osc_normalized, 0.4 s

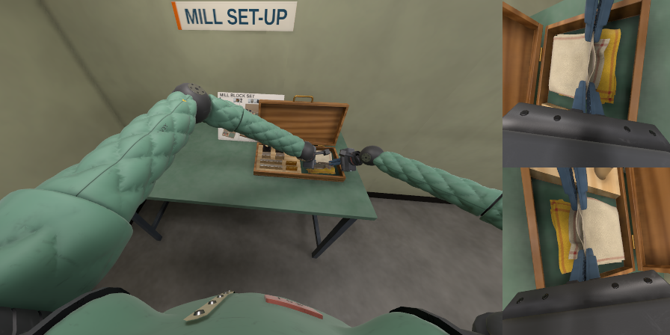R 805 -407 922, 49 43 -76, 83 4 56, 3. L 811 -309 921, 44 -49 -76, -82 12 -56, 4. Base. Head 3 47. Camera 145 -3 1587, 67 4 -74, 5 -100 -1

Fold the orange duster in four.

[0.001, -0.002, -0.003, 0.000, 0.000, 0.000, 0.53, -0.005, -0.001, -0.006, 0.000, 0.000, 0.000, 0.53, 0.000, 0.000, 0.000, 0.000, 0.000]
